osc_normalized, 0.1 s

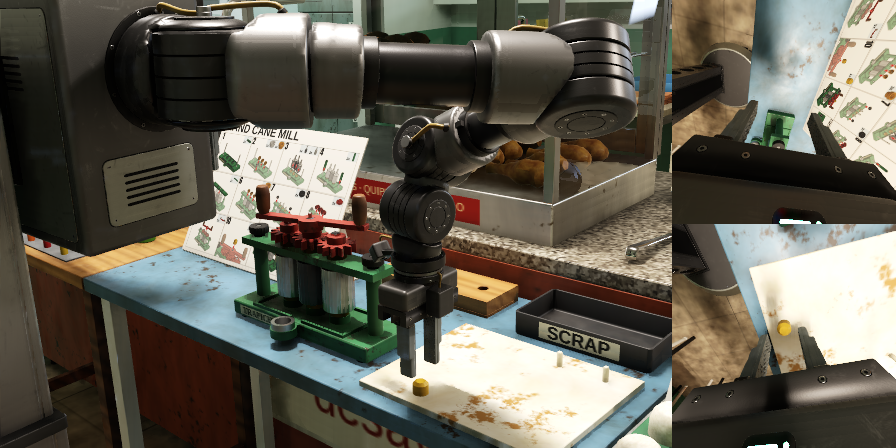R 336 -317 59, 0 0 -100, 100 -3 0, 40. L 407 228 241, 0 0 -100, 100 -3 0, 70. Base. Camera -442 -908 557, 69 65 -30, 67 -74 -5

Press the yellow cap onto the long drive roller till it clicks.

[-0.001, 0.002, -0.045, 0.000, 0.000, 0.000, 0.28, 0.000, 0.000, 0.000, 0.000, 0.000, 0.000, -0.28, 0.000, 0.000, 0.000]
